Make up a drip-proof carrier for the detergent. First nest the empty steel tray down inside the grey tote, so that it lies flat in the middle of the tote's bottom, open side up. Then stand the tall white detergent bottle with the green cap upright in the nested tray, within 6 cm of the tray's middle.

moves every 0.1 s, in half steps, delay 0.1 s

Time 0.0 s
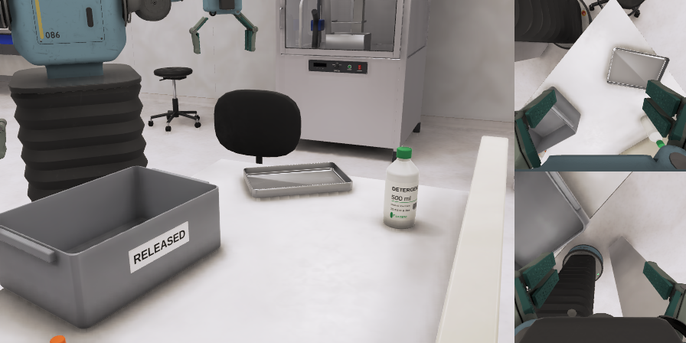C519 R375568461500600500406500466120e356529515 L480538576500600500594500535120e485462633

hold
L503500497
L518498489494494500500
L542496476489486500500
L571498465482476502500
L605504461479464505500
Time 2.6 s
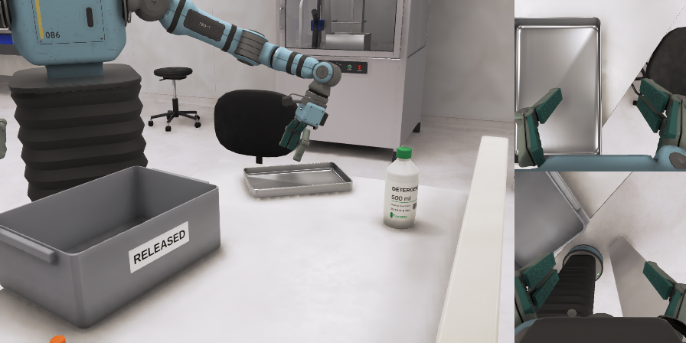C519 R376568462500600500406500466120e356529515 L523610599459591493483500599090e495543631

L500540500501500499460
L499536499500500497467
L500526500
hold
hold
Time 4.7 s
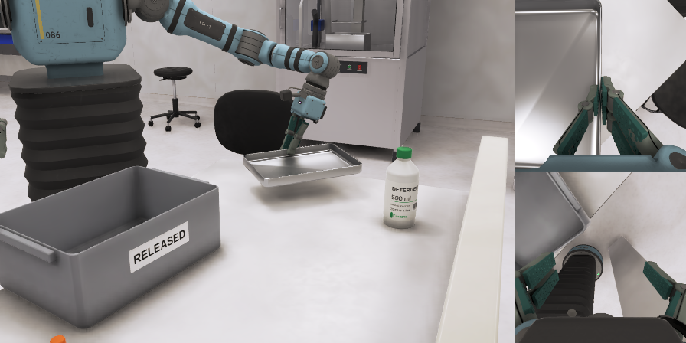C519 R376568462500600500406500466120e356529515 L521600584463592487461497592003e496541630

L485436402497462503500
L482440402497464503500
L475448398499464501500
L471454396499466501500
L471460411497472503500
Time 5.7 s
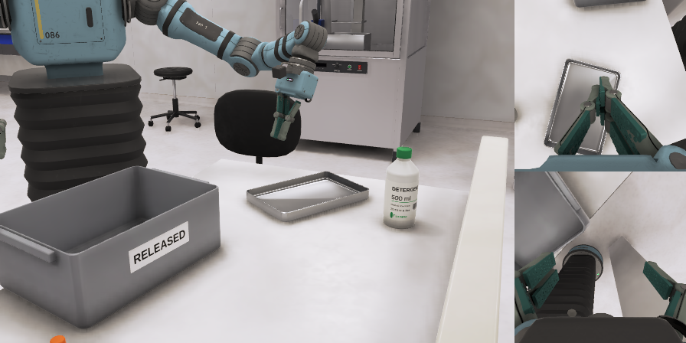C519 R376568461500600500406500466120e356529515 L514582549469591473427495568000e495545609

hold
L499502501500500500510
L503516511501504501508
L508532527502510504518
L513554545500516506500
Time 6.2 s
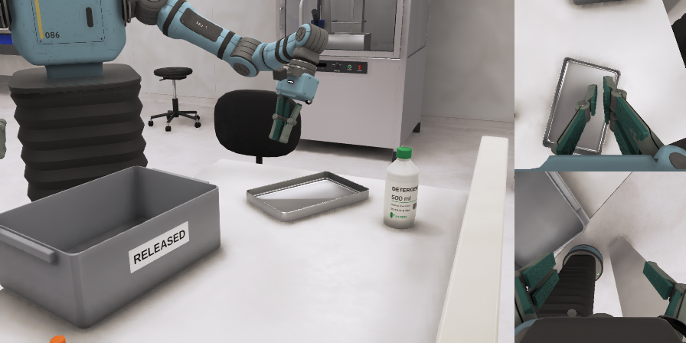C519 R375568461500600500406500466120e356529515 L514584551468591474428495569007e495546610

L519572559499522507523
L522582564494524503500
L521580563491524497509
L516564550491518495500
L511546538493514493500
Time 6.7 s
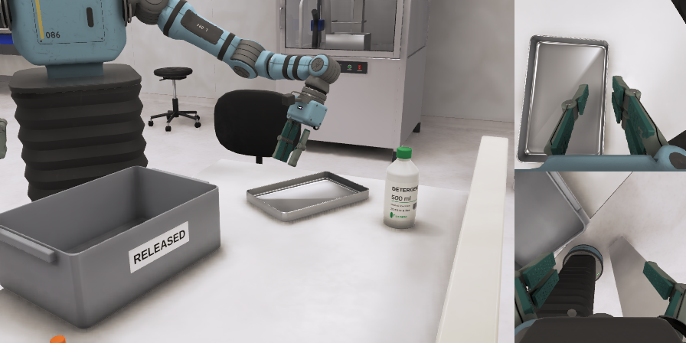C519 R376568461500600500406500466120e356529515 L519604566460588476444497583036e494548616

L506524520
L502508507
hold
L500500500
L500502500
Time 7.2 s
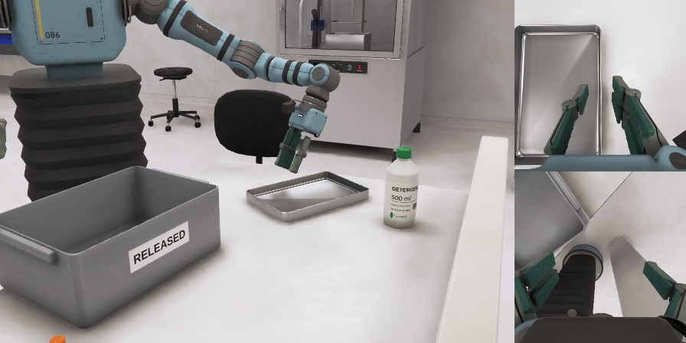C519 R376568461500600500406500466120e356529515 L520607569461589476447500585036e494548617

L500514500
L500526500
L499536499
L499540499
L500536500
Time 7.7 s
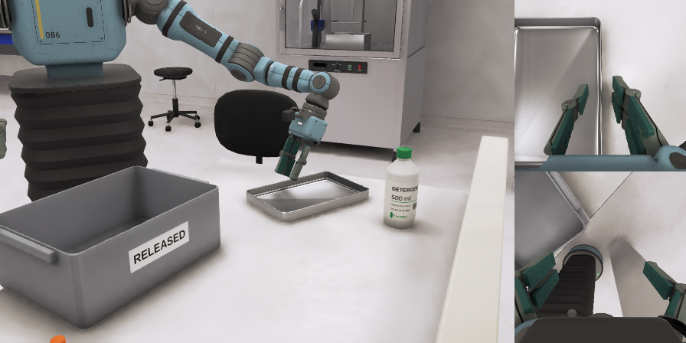C519 R376568461500600500406500466120e356529515 L520614569461589476447499585036e492550613

L501526499
L500512500
L500504500
hold
hold
L500500500499500499464
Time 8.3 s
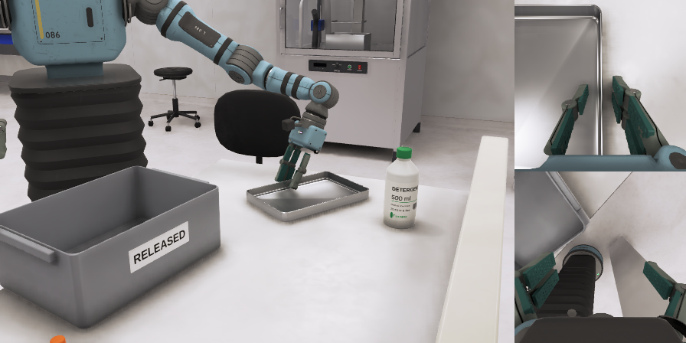C519 R376568461500600500406500466120e356529515 L520618569461589476446499584036e492551611

hold
hold
hold
hold
hold
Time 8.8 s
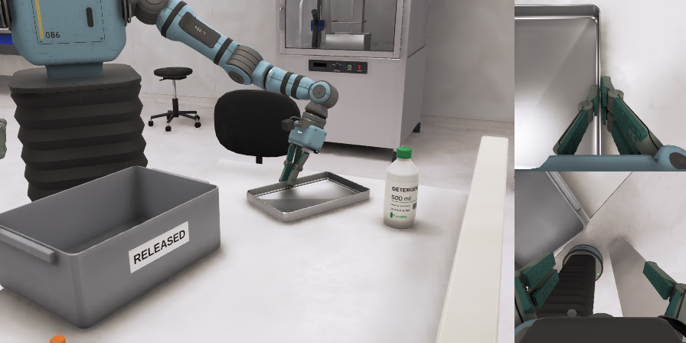C519 R376568461500600500406500466120e356529515 L520618569462589475446500584003e492551612

L500496500
L499478499
L498458493
L492436473500494500500
L487420452500488503500
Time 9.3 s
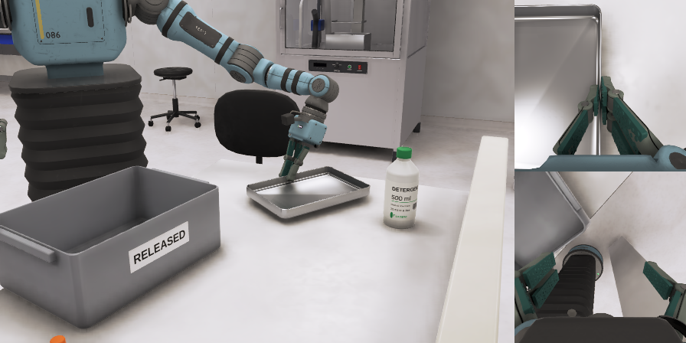C519 R376568461500600500406500466120e356529515 L520612568462590476446499584003e492550614

L482416434499484504500
L480418422499484504500
L476424417499484504500
L470426415500482503500
L461436415500482503500
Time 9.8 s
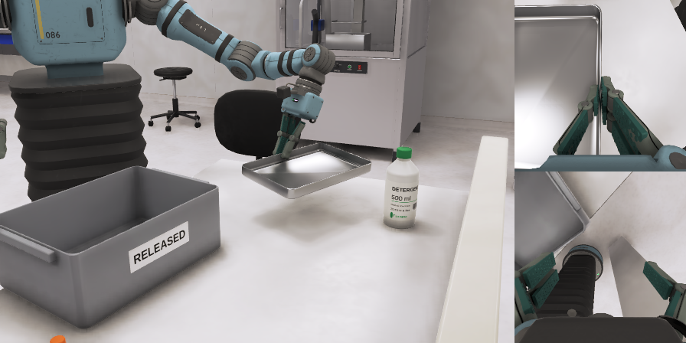C519 R376568461500600500406500466120e356529515 L514590547465590473433495574003e493548605

L454442414497484503500
L446452414497484503500
L437460415497484503500
L432468415497486503500
L429472415496486502500
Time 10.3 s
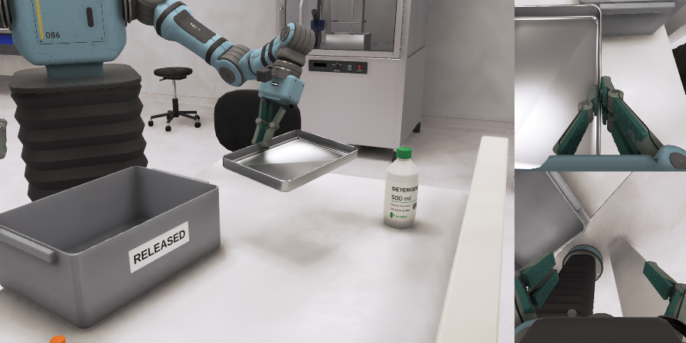C519 R376568461500600500406500466120e356529515 L502580527467590470423493563003e488548592

L427474416497486500500
L428474419497486503500
L423476424497488503500
L419478428499490501500
L413480433499492501500
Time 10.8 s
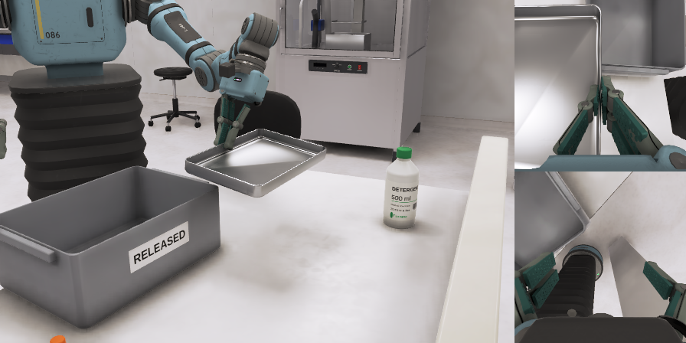C519 R376568461500600500406500466120e356529515 L480573504470589467415491552003e472549571

L409482440499494501500
L403486449
L398490454497500503500
L394492462499502504500
L391494467499504504500
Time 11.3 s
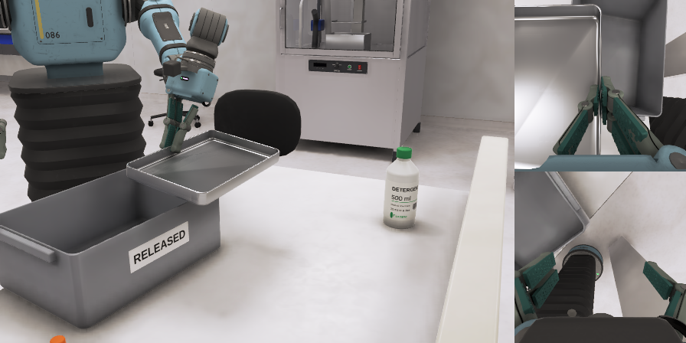C519 R376568461500600500406500466120e356529515 L457571491469589466414489549003e458548561

L392498476499506501500
L390500483499508501500
L391502489500510503500
L399502491500510503500
L418502495500510503500
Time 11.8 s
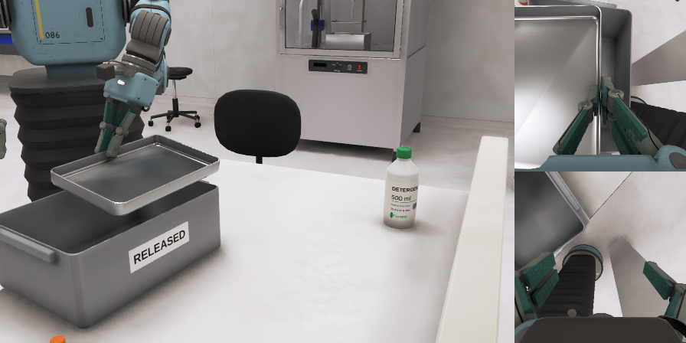C519 R376568461500600500406500466120e356529515 L429571486466589469417487554003e438548556

L442500498
L470500500
hold
L501498501
hold
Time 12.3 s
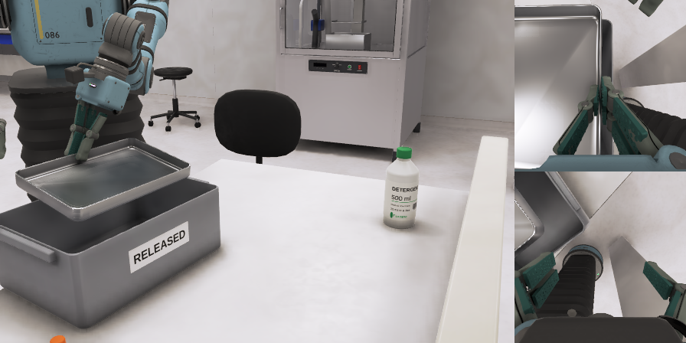C519 R375568461500600500406500466120e356529515 L419572485464588471419486557003e429548555

hold
L500498500499502499500
L500506500
L500524500499500499500
L500550503
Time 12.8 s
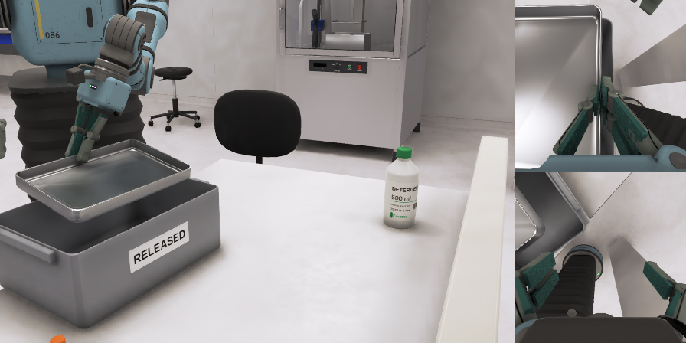C519 R375568461500600500406500466120e356529515 L419574485463588471419486557003e429548555

L500572503
L501588501
L501598501
L500592503
L500580503
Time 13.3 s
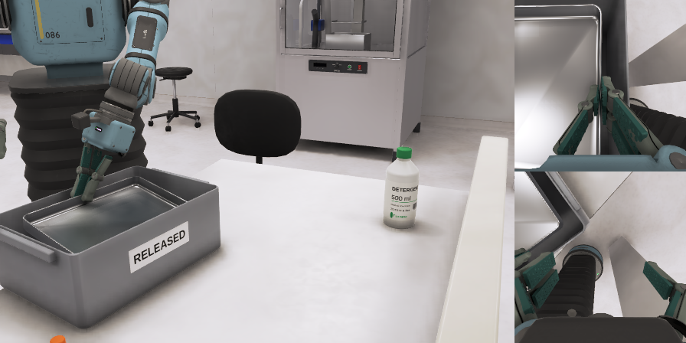C519 R376568461500600500406500466120e356529515 L419596485463588471420485558003e430555560

L500566503
L501544501
L501532501
L501526501
L500526500
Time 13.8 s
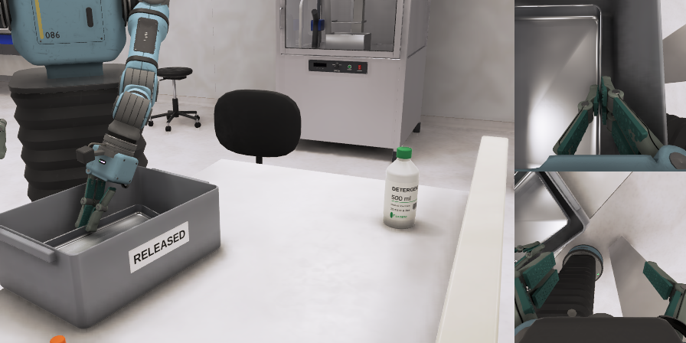C519 R376568461500600500406500466120e356529515 L419609485463588471419485557003e431557561

L500526500
L500528503
L500528503
L500522503
hold
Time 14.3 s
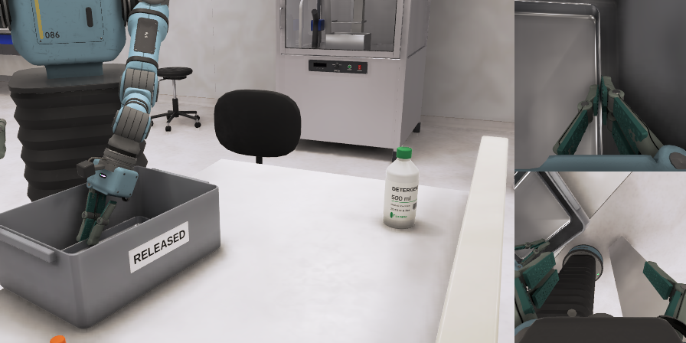C519 R375568461500600500406500466120e356529515 L419616485465588469419488558004e431557562

L501504501503498503514
L501502501
L501500501
hold
hold
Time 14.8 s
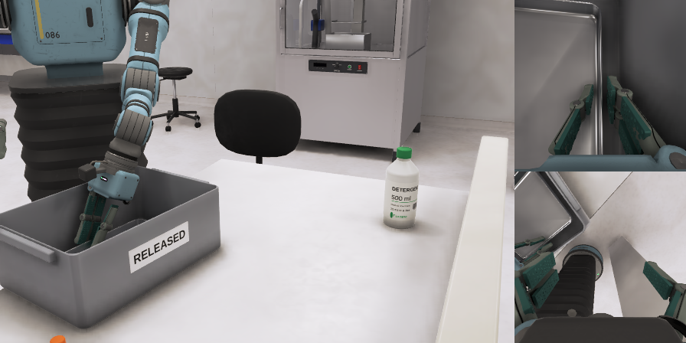C519 R376568461500600500406500466120e356529515 L419617485464588470419486557020e431557561

hold
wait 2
R493500496500502500500 L500478500
R481500491499504501500 L500454500
R464498483496508502500 L500426500
R450498478494510503500 L497406500
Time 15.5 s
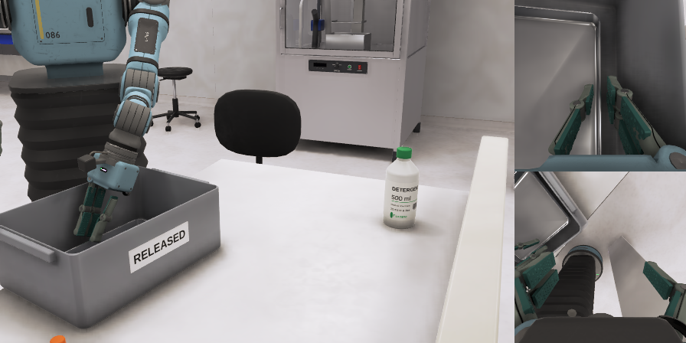C519 R373568460499600499405499467120e355529515 L419610485464588470419486557020e431557562

R435498473494512503500 L496394499
R422496469493516505500 L501388499501500501504
R420496469490516505500 L520394502500496503500
R420496472492516506500 L543402507500492506511
R428494477493514505500 L571424511500486508500
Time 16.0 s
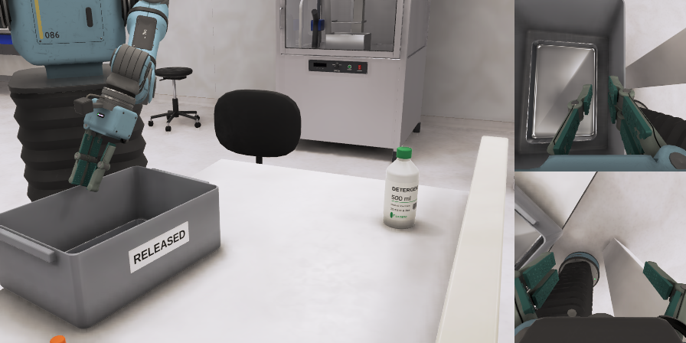C519 R353567452496600494402495481120e344529512 L423581486464588468417486554031e432553559

R438492481493512505500 L594440516499480510508
R457494487493508505500 L604454517499476510500
R471496493496506504500 L608458518497476509508
R487498496 L607462517497476506500
L610462517496476502506
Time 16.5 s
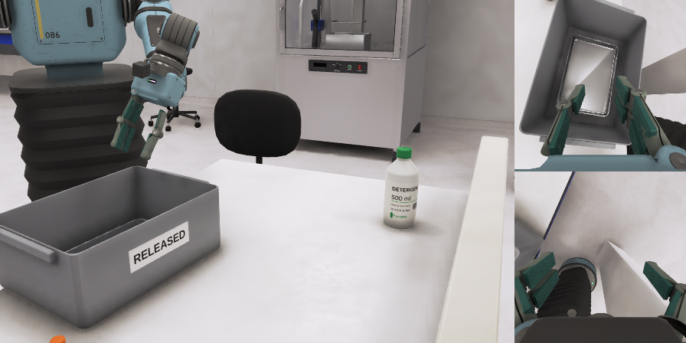C519 R342566449493599490401491488120e338529511 L446569489464584460410480539047e447552560

R500500500 L610464517494476497500
L610466520493476493505
L610470520491474489500
L611472521491474486505
L608474521490476485500
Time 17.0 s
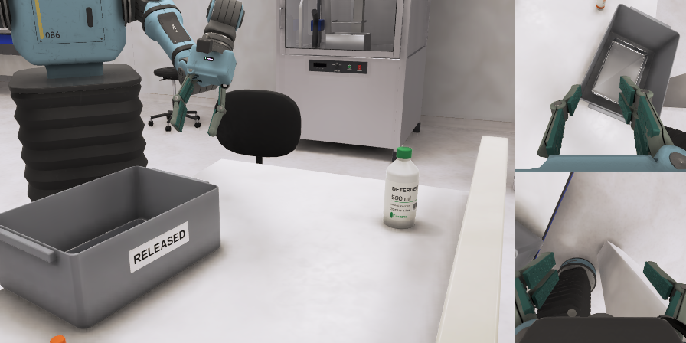C519 R342566449492599490401491488120e338528511 L474561494478583448403486520059e466550567

L611474521489474482504
L610474520489474482500
L611474521489474482505
L611474521488474483500
L607474523487472485506
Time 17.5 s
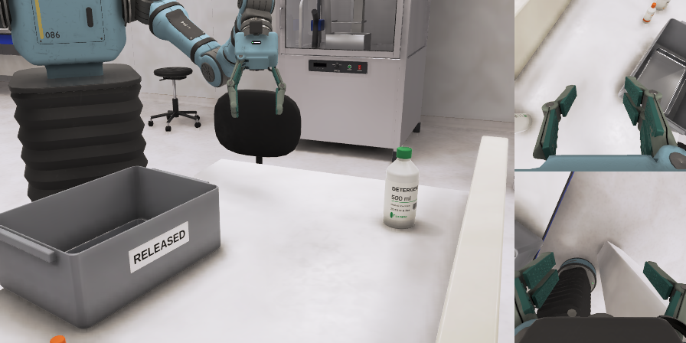C519 R342566449492599490401491488120e338528511 L503554500501579439400501498071e479546576

L611474524485472486500
L610474523484472488506
L608474524484472488500
L611472524483470489506
L608472524480470489500
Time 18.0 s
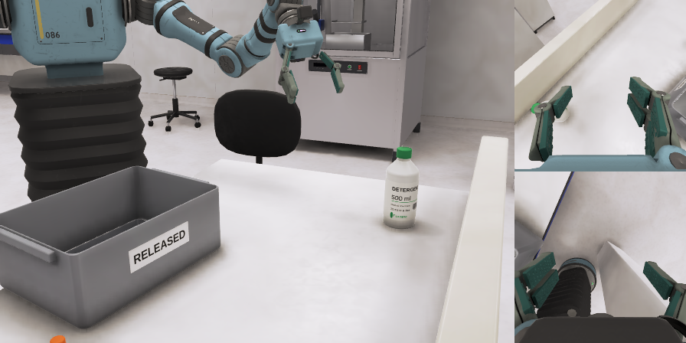C519 R342566449492599490401491488120e338528511 L531547506525569432404508474085e488542585

L608474524478470491506
L609474527477470492500
L611474527477470492507
L604474526476470494500
L599476526477472495503
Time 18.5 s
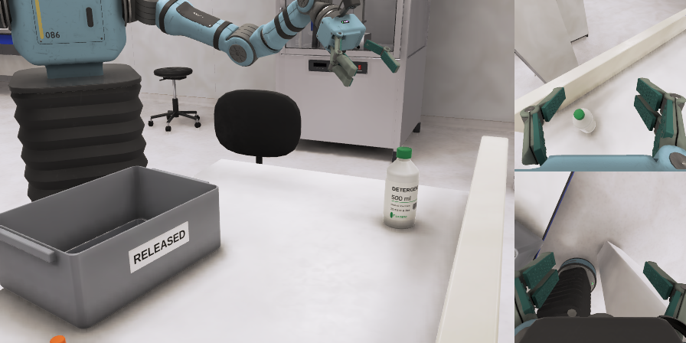C519 R342566449492599490401491488120e338528511 L560540512545554429414505449101e494536590

L580480520480476495500
L560486515486482495500
L531492507493490496500
hold
hold
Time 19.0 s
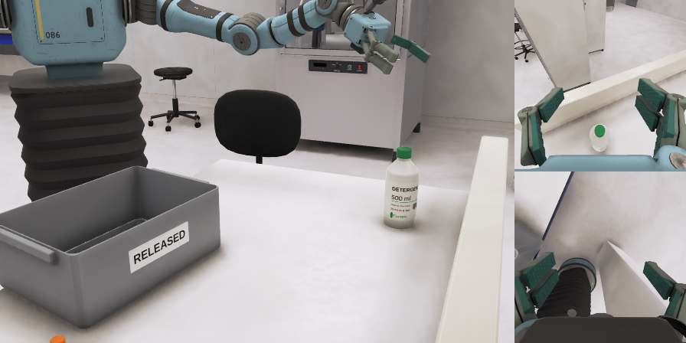C519 R342566449492599490401491488120e338529511 L576537516557544430423499437104e496529590

hold
hold
hold
R500502500 L500504500
R500510500e500510500 L499512501e500512500
R500522500e500524500 L499522501e500524500
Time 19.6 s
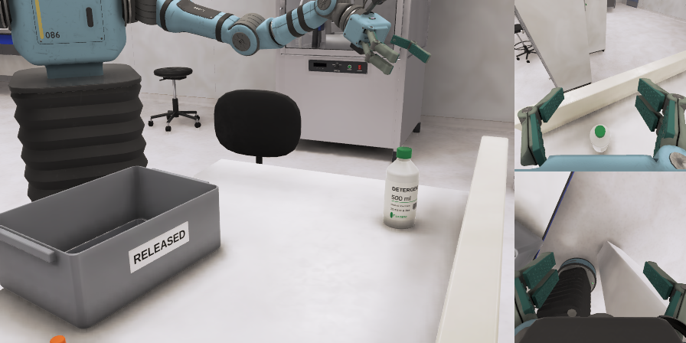C519 R342566449492599490401491488120e338528511 L575537516557544431423500436104e496529589

R499534501e500538500 L500534500e500536500
R500544500e500544500 L500542500e500544500
R500552500e499548501 L500552500e499550501
R500552500e499548501 L500552500e499548501
R500542500e500542500 L500542500e500542500
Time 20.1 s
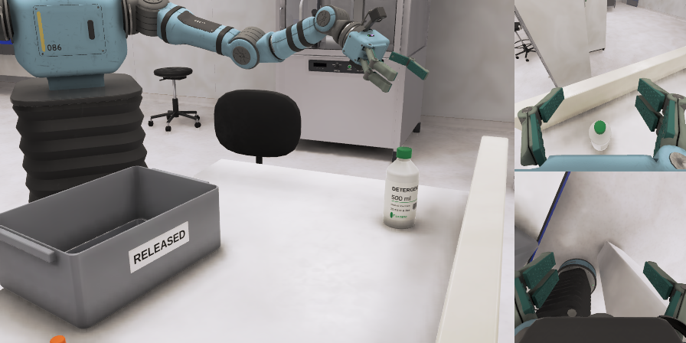C519 R342576449492599490401491488120e338538511 L575547516557544431423500436104e496539590

R499540501e500542500 L499540501e500542500
R499542501e500542500 L499540501e500542500
R500540500e500540500 L500538500e500540500
R500542500e500542500 L500542500e499542499
R500542500e500544500 L500544500e500544500
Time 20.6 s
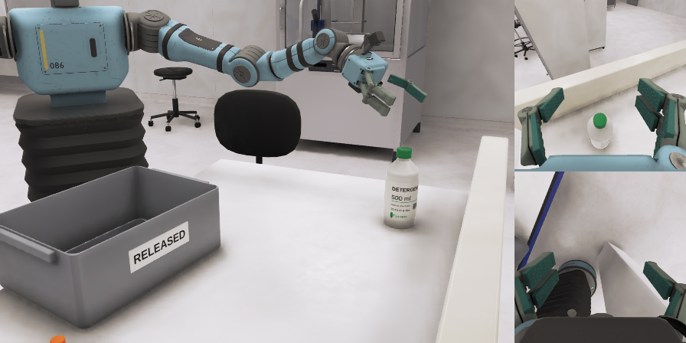C519 R342588449492599490401491488120e338549511 L575558516557544431423500436104e496550590

R500544500e500544500 L500544500e500544500
R500542500e500542500 L500540500e500544500
R499544501e500546500 L499542501e500546500
R499544501e500546500 L499544501e500546500
R500540500e500542500 L500542500e500542500
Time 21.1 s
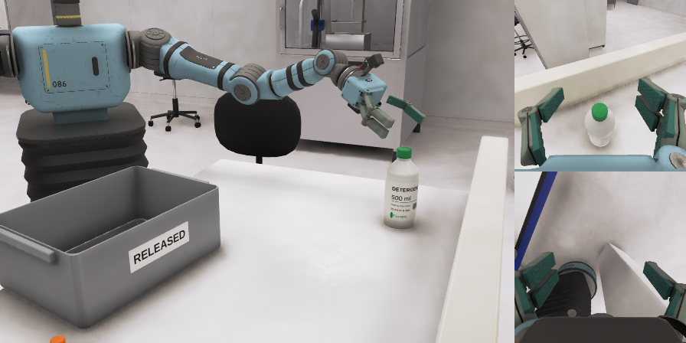C519 R342599449492599490401491488120e338561511 L575570516557544431423500436104e496561590

R500540500e500540500 L500540500e499540499
R500540500e500540500 L500540500e500540500
R500534500e500538500 L500534500e501538499
R500526500e500532497 L500524500e500534497
R500512500 L499510501
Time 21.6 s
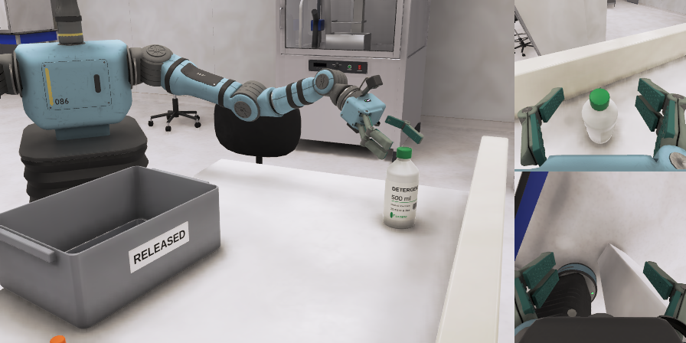C519 R342610449492599490401491488120e338571511 L576580516557544431423500436104e496572590

L499502501
hold
hold
hold
L503522497
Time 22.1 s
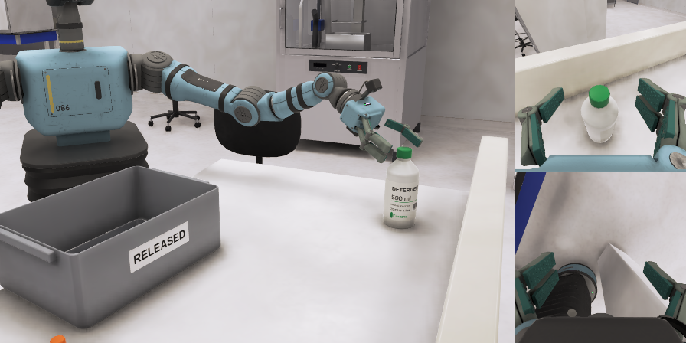C519 R342611449492599490401491488120e338573511 L575582516557544431423500436104e496574590

L504544496
L507560495500498500500
L507568495
L504560496
L503542497
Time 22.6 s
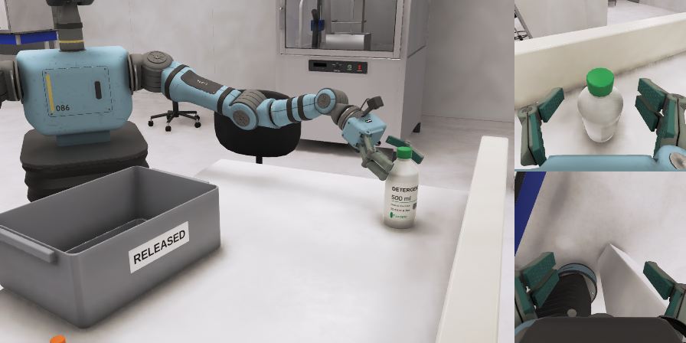C519 R342611449492599490401491488120e338573511 L577593515558544431423500436104e495577589

L501520499
L500506500
hold
hold
L500500500500500500460
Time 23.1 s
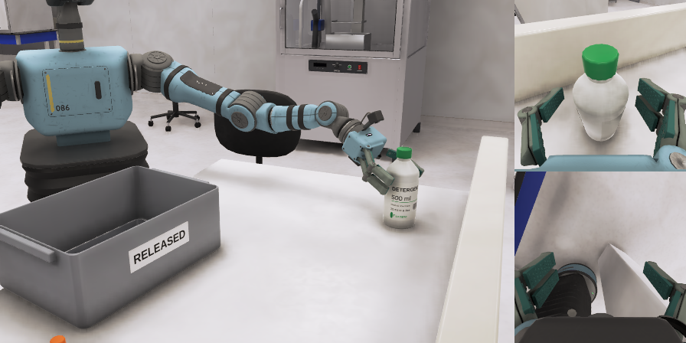C519 R342611449492599490401491488120e338573511 L577598515558544431423500436104e494577588

L500500500500500500460
L500500500500500500460
L500500500500500500462
hold
L499500501
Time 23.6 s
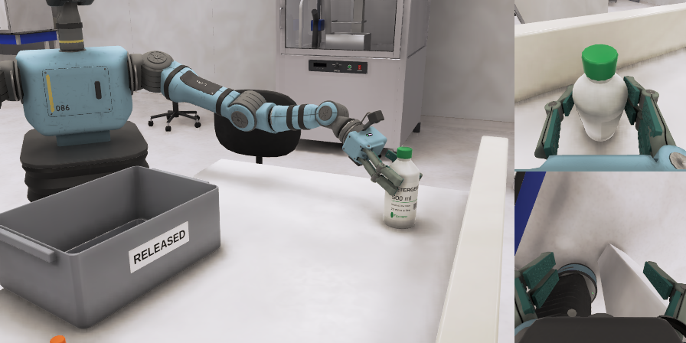C519 R342611449492599490401491488120e338574511 L577598515558544431423500436066e494577588

L497490500
L497470500
L483446492499508499500
L454432482499520499500
L428428472499528499500
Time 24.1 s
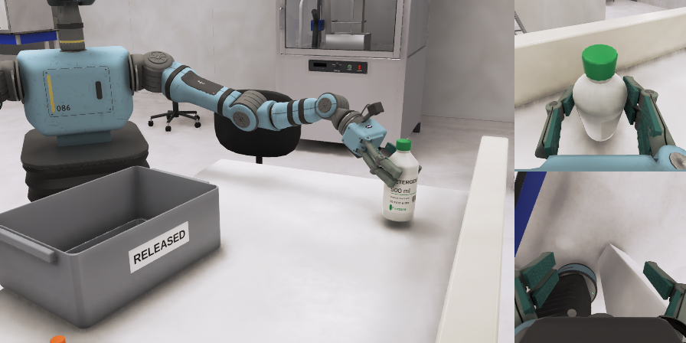C519 R343611448492599490401491488120e338574511 L575592513555545429421500439065e494577588

L415430465499534499500
L406434460499538499500
L405440458497540500500
L402442458497540500500
L401446460497538500500
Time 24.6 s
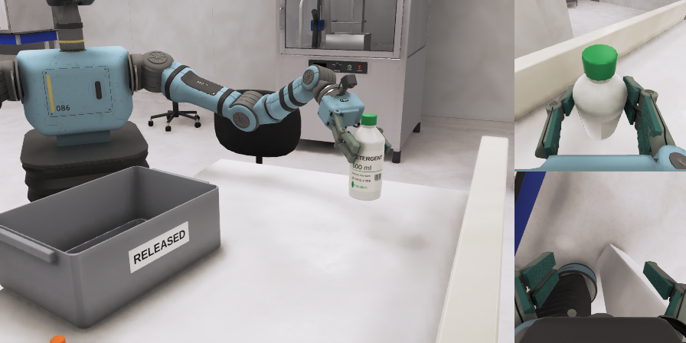C519 R342611449492599490401491488120e338573511 L553577504531545416406500465065e495577589

L398452463499536499500
L395456463499536499500
L394460464499536499500
L393464466499534501500
L390468466499534501500
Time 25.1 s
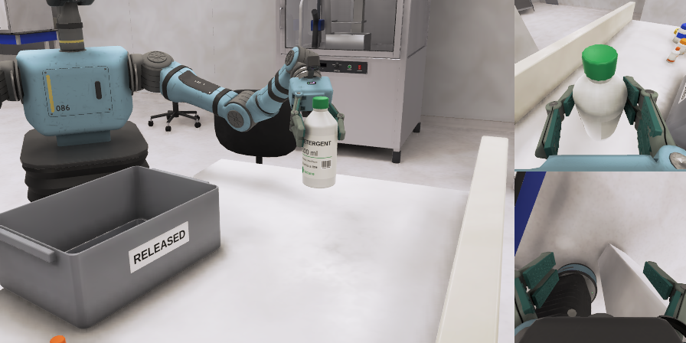C519 R342611449492599490401491488120e338574511 L525566494503545411400500497065e491576581

L390470466497534500500
L391472467497532500500
L390474469499532501500
L386478470499532501500
L387482472497530500500
